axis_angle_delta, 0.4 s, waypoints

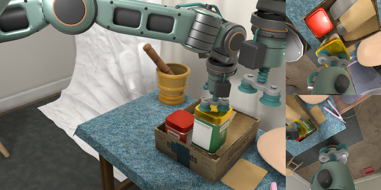R 610 -174 343, 0 0 -100, 0 -100 0, 40. L 691 3 191, -1 0 -100, 89 -45 -1, 0. Camera 247 -440 571, 41 77 -49, 88 -47 0

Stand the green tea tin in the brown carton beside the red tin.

right rotation: -0.07 1.00 -0.04 0.1
left position: 0.0 -0.1 -5.9; rotation: 0.55 -0.83 0.11 0.2
